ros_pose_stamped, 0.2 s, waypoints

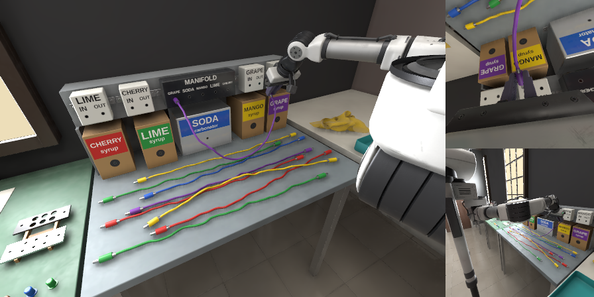R 828 -251 245, 63 -6 -77, 9 100 0, 14. Base. Camera 184 253 499, 77 -34 -54, -43 -90 -5
pose: {position: {x: 0.8278, y: -0.2513, z: 0.2451}, orientation: {x: 0.042, y: 0.940, z: -0.017, w: 0.338}}
gripper: {position: 0.0144}
base: {forward: 0.0000, left: 0.0000, turn_left: 0.000}

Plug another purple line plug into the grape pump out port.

pose: {position: {x: 0.8527, y: -0.2493, z: 0.2501}, orientation: {x: 0.007, y: 0.941, z: -0.005, w: 0.338}}
gripper: {position: 0.0004}
base: {forward: 0.0001, left: 0.0000, turn_left: 0.000}
